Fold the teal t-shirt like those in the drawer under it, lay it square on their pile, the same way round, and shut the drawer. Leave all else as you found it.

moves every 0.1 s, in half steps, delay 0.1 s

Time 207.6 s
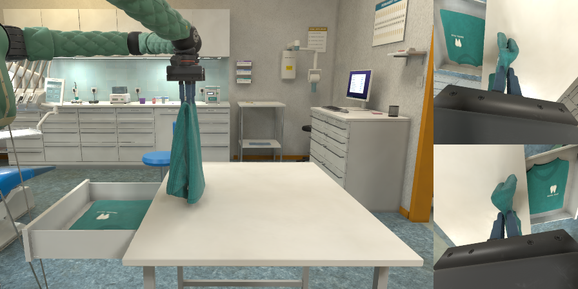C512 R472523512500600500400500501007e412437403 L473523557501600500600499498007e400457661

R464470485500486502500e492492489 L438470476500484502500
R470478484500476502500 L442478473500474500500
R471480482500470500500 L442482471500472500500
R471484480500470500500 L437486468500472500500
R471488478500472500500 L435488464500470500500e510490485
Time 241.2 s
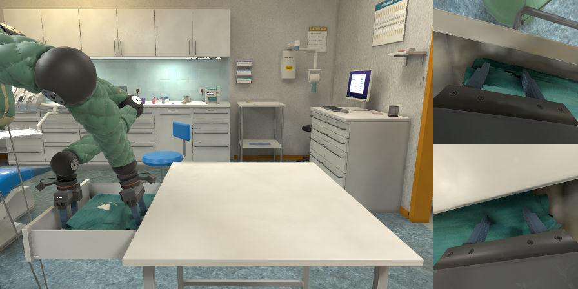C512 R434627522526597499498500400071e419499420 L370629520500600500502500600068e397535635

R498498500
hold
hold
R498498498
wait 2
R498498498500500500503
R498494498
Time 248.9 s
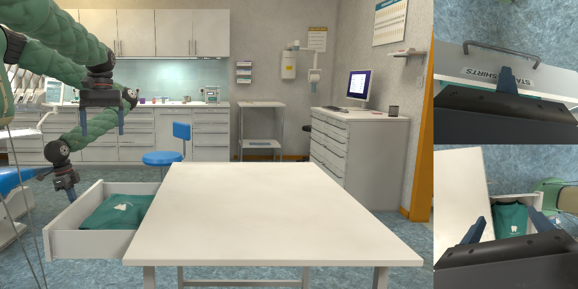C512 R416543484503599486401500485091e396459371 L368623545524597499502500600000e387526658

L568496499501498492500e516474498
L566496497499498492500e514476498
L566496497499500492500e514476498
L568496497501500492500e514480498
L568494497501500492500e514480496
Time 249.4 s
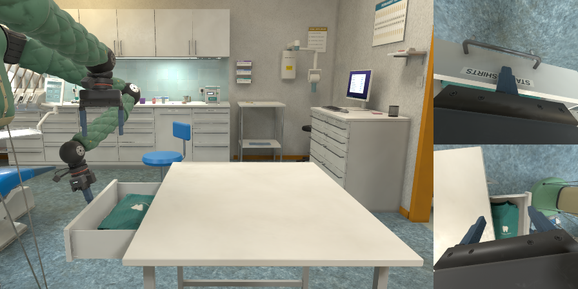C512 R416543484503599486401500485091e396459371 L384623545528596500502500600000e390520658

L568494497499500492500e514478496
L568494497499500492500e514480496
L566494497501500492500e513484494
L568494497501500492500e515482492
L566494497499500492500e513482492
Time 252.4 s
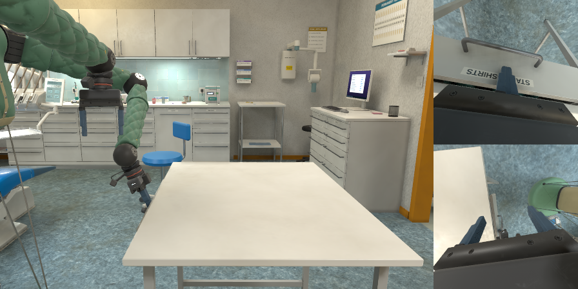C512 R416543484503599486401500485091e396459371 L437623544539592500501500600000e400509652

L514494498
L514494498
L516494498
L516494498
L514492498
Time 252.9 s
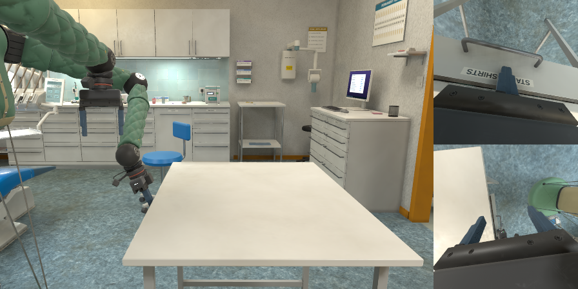C512 R416543484503599486401500485091e396459371 L440623544539592500501500600000e400509652

L512492498e507496491
L512492498e507496491
L510494499e505498493
L508494499
L510494499
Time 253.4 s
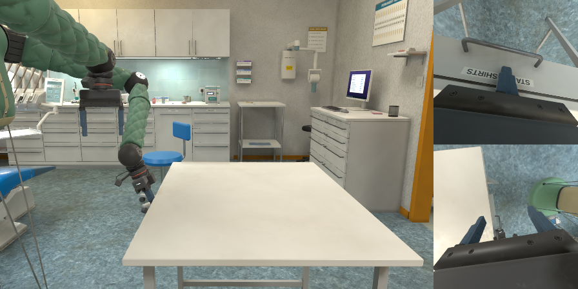C512 R416543483503599486401500485091e396459371 L441623544539592500501500600000e401508651

hold
L512494498
L514494498
L498498500500500500500
L500496500499500496500
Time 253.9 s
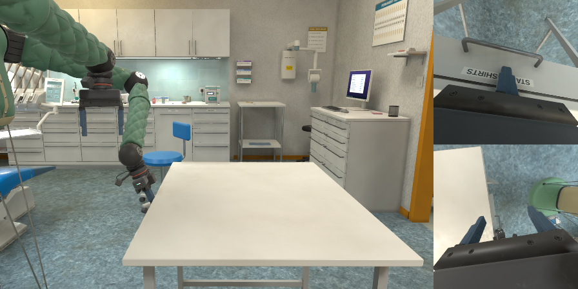C512 R416543484503599486401500485091e396459371 L441623544539592500502500600000e401508651

L500496500499500496500
hold
hold
hold
hold
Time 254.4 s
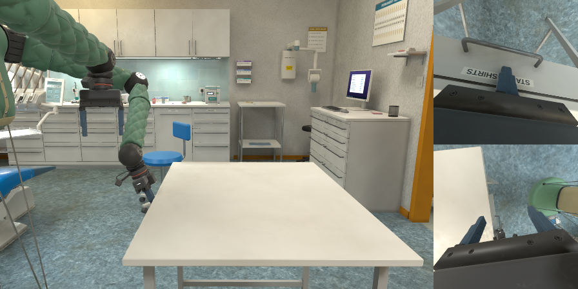C512 R416543483503599486401500485091e396459371 L441623544539592500502500600000e401508651

L484490500499500496513
L466484503499500496537
L444480507e490498515
L435474511500500500540e489492522
L435462515500500502528e487486526
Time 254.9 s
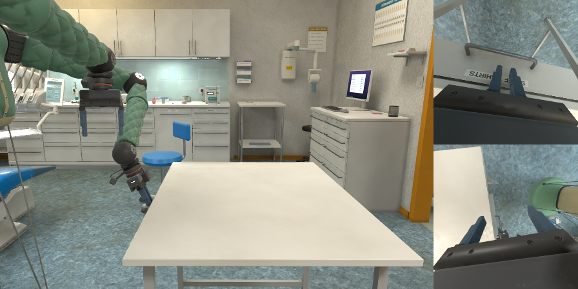C512 R416543483503599486401500485091e396459371 L433619545541591499502500600038e398508656

L440450520501500504525e484478532
L446442519499502506500e484470532
L448442521501500506516e484470532
L450444521501500506500e486470528
L450442521501500506515e486468528
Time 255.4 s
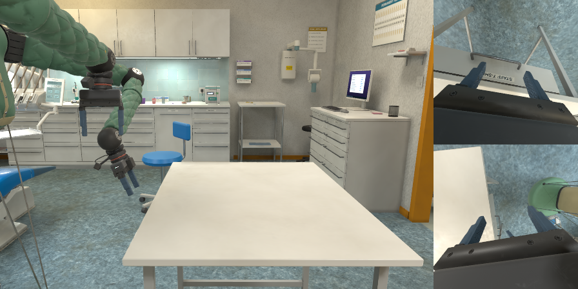C512 R416543484502599486401500485091e396459371 L418606550537593499502500600087e392500665

L450442519501500506500e485470526
L450440519501500504508e483470526
L458452516501500504500
L471466510
L485482506500500502500
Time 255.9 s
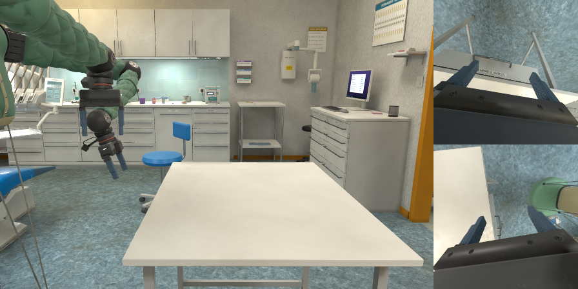C512 R416543484503599486401500485091e396459371 L406592555533594499502500600110e387494673

hold
hold
hold
hold
hold
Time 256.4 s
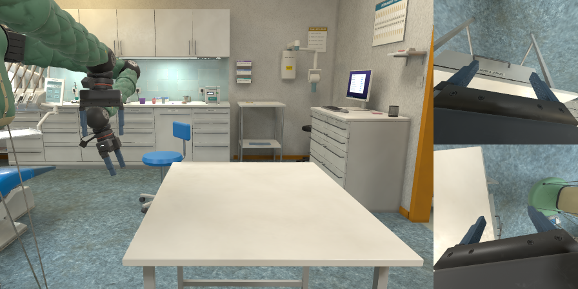C512 R417543484502599486401500485091e396459371 L405591556533595499502500600110e387493673

hold
L498498498
hold
hold
hold
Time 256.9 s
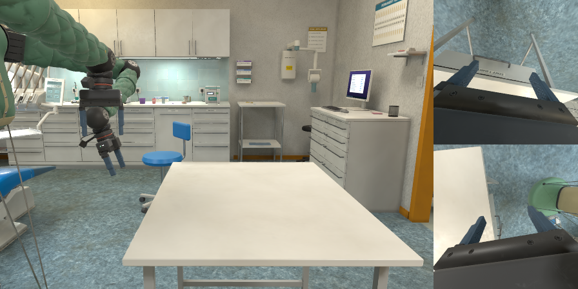C512 R416543484503599486401500485091e396459371 L405591556533595499502500600110e387493673

hold
hold
hold
hold
hold
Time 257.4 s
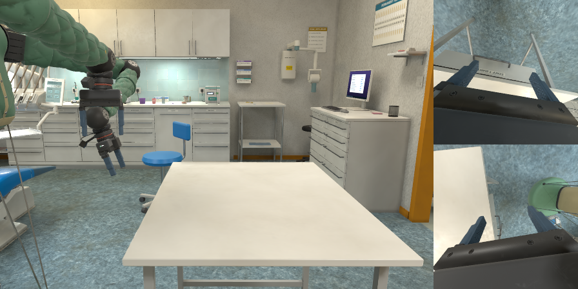C512 R416543484503599486401500485091e396459371 L405591556533595499502500600110e387493673

done
